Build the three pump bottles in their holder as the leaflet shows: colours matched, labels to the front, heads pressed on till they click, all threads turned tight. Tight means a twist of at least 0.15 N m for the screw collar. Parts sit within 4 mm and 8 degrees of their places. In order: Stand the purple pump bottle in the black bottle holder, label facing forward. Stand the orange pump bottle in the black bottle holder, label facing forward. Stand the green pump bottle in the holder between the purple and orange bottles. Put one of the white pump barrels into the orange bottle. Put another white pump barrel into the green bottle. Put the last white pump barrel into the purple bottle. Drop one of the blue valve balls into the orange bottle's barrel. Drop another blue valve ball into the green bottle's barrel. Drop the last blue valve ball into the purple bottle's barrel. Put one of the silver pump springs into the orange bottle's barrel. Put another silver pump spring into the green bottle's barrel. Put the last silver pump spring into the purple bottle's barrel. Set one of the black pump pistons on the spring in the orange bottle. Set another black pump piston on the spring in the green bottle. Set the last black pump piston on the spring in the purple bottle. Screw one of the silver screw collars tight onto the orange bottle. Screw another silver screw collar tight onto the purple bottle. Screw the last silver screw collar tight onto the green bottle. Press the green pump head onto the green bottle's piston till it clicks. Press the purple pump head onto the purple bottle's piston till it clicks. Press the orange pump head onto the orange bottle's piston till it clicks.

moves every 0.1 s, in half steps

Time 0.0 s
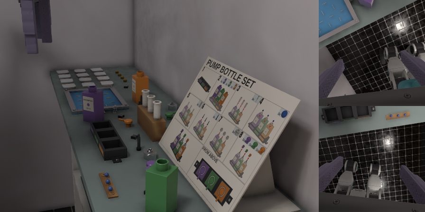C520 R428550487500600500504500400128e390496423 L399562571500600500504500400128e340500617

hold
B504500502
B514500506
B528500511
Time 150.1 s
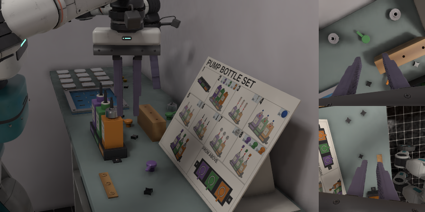C520 R485576442500600500400500495021e440525384 L499598570512599500503500400047e432538616

L543544589501482494500
L541546587501482494500
L541548585501482494500
L537554578501484496500
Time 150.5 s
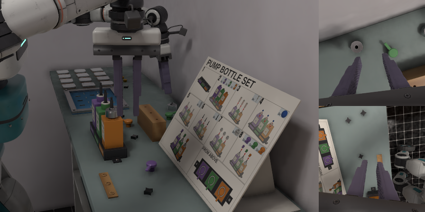C520 R485576442500600500400500495021e440525384 L508609590515599502516499401047e429543619

L533558569501486496500
L525552548503490495500
L514542526502494498500
L506522509
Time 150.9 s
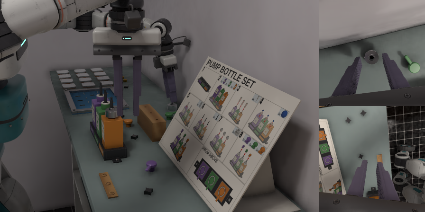C520 R485576442500600500400500495021e440525384 L514621601517599504524500403047e430549619

L502506502
hold
hold
hold
L500514500
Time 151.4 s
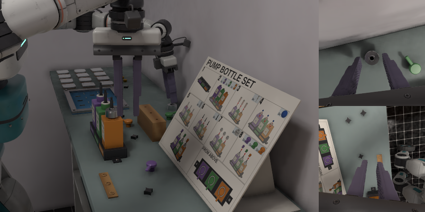C520 R485576442500600500400500495021e440525384 L514621601517598504524500403047e430549618

L498530500
L498534500
L500526500
L500516500
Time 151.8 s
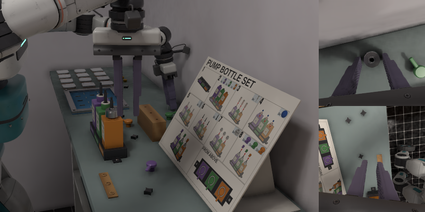C520 R485576442500600500400500495021e440525384 L513627601517598504524500403047e430552618

hold
hold
L500500498502500500476
hold
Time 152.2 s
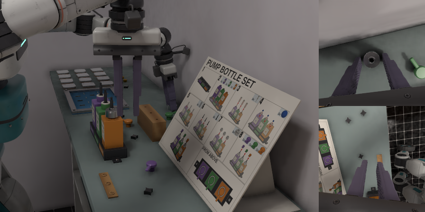C520 R485576442500600500400500495021e440525384 L513628601517598505524500403047e430552618

hold
hold
hold
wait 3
L497470497500488500500
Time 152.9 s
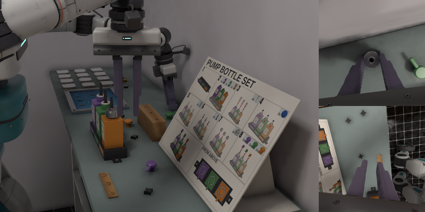C520 R485576442500600500400500495021e440525384 L513628601517598505524501403035e430552618

L490440492500474500500
L477424478500462500500
L463422463498450500500
L453426451498444500500e495458503
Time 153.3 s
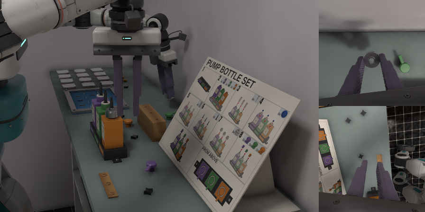C520 R485576442500600500400500495021e440525384 L509613596516598509550500414035e429545620

L445434444500440502500e499456496
L440442441500438502500e506468491
L440448439498438502500e508474488
L438454438498436500500
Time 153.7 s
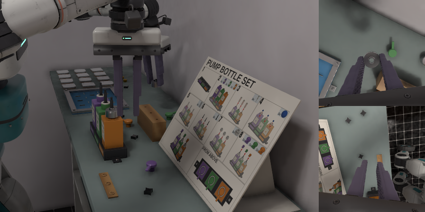C520 R485576442500600500400500495021e440525384 L496599584511598515584500445035e429537618

L437458436498436502500
L437462434498436502500
L436464432500436502500e515462472
L434466430500438500500e510450471
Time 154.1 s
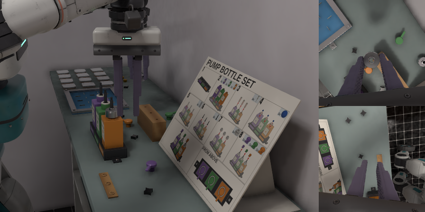C520 R485576442500600500400500495021e440525384 L482591569502598518600500490035e432531614

L434466428498438500500e508448470
L431470427498438500500e505446466
L431474425498440502500e507454466
L434480428498446502500
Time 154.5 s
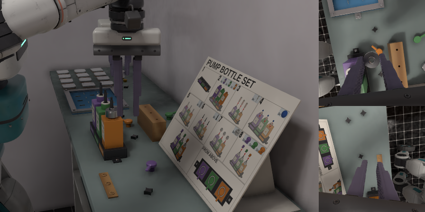C520 R485576442500600500400500495021e440525384 L467584553494598517593499536035e434520606

L439484433498452500500
L452496447498464500500
L467504462500478500500
L484510481500488500500
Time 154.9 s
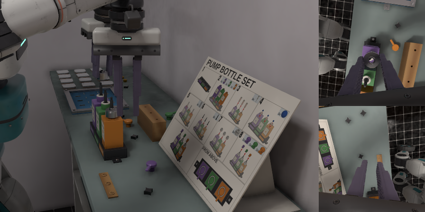C520 R485576441500600500400500495021e440525384 L457582542490598515581500559035e435516601

L495510495
hold
hold
L502500500
hold
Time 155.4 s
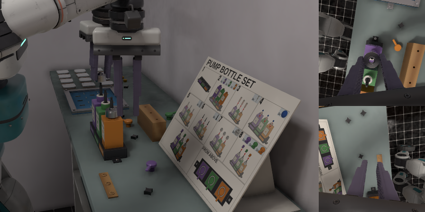C520 R485576442500600500400500495021e440525384 L456584540490598514579499561035e436516601

hold
L500508500
L500518500
L502530500
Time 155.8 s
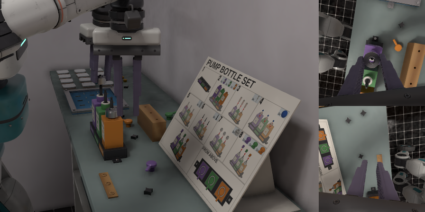C520 R485576442500600500400500495021e440525384 L456586540490598514579499561035e436517601

L502538500
L500540498
L498534500500508500500
L498526500500544500500e504510499
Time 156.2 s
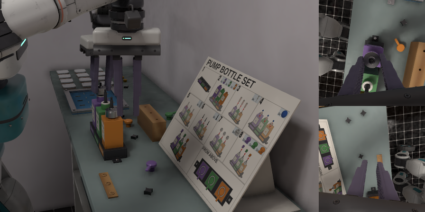C520 R485576442500600500400500495021e440525384 L456595541490598515583500556035e438521601

L500518500498584500500e504510499
L500510500500602500500e502508502
L500504500500596500500
L500502500500560500500
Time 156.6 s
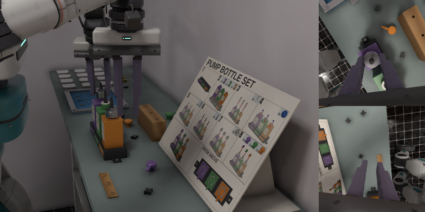C520 R485576442500600500400500495021e440525384 L456597540502598518599500489035e438523601

hold
hold
hold
L500504500
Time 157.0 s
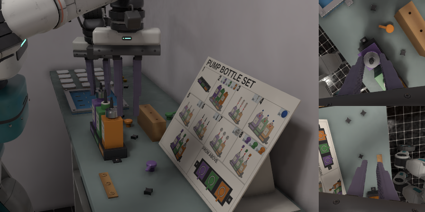C520 R485576442500600500400500495021e440525384 L456597540503598517599500486035e438524602

L500508500500500500510
L500506500500502500508
hold
L500502500500500500500
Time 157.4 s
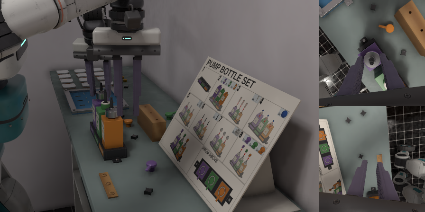C520 R485576442500600500400500495021e440525384 L456598540503598518599500485045e438524602

hold
hold
hold
hold
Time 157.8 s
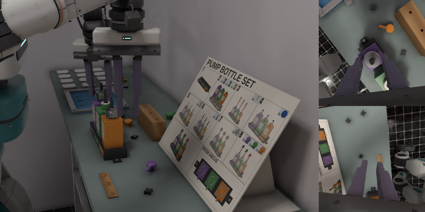C520 R485576442500600500400500495021e440525384 L456598540503598518599500485043e439524602

hold
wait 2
L500498500498476500500
L498498500494450501500
L500500500494440499500
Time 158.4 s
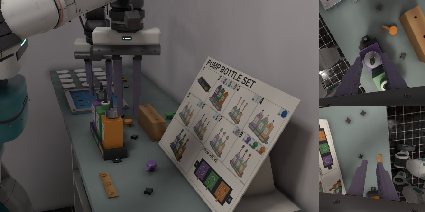C520 R485576441500600500400500495021e440525384 L456598540499599516600500504043e438524602

L500502500494440499500
L500500500493440497500
L500500500493438497500
L500500500493438495500e487492515
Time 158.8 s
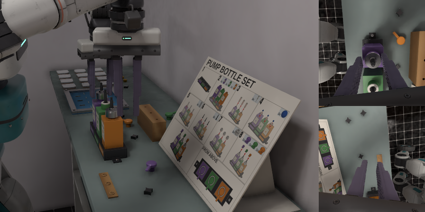C520 R485576442500600500400500495021e440525384 L456598540495599509587500549043e436525605

L500500500495438495500
L500500500495438495500
L500500500495438495500
L500500500497438495500
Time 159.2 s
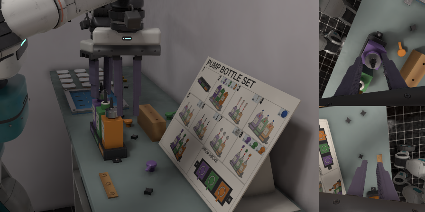C520 R485576442500600500400500495021e440525384 L456598540496600503555500583043e433523609

L500500500497440495500
L500500502497444495500e485484507
L500500502499452494481
L500498500499470496500
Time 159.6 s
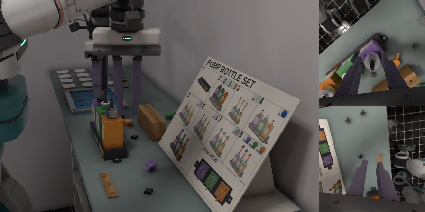C520 R485576442500600500400500495021e440525384 L456598541499600500520500598043e431520611

hold
L500500500
hold
hold
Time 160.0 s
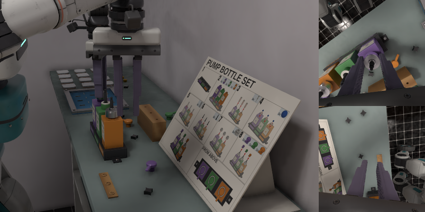C520 R485576442500600500400500495021e440525384 L456598541500600500511500599035e430520611

hold
L500504500
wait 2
L500506500500544500500
L500506500500590500500
L500506500500606500500
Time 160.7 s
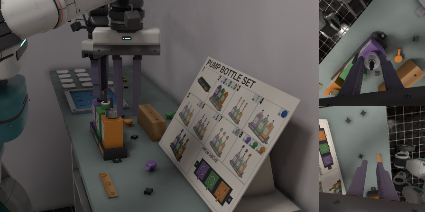C520 R485576442500600500400500495021e440525384 L456598541500600500543500590035e431522611

L500506500500606500500
L500506500500608500500e504514501
L500506500500608500500
L500504500500608500500
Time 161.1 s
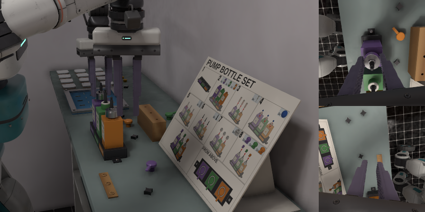C520 R485576442500600500400500495021e440525384 L456598541500600500595500532035e432526612

L500504500500608500500
L502506498500606500500
L502504498500606500500e504514501
L500504498500608498500
